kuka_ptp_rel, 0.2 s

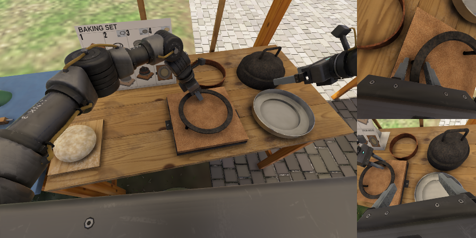R joints 91 84 -78 127 -63 -5 -71, 490 -416 246, 58 27 -77, 42 -91 0, 110. L joints 80 -7 -89 53 -61 5 -105, 583 -132 65, 0 -47 -89, -96 -26 13, 40. Torso joints 686. Base. Camera 119 -5 607, 53 -4 -85, -7 -100 0

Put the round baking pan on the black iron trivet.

R: PTP_REL {A1 -0.19, A2 0.42, A3 -0.08, A4 0.23, A5 0.19, A6 -0.33, A7 0.16}
L: PTP_REL {A1 0.22, A2 0.46, A3 0.31, A4 0.93, A5 -0.30, A6 -0.23, A7 0.41}
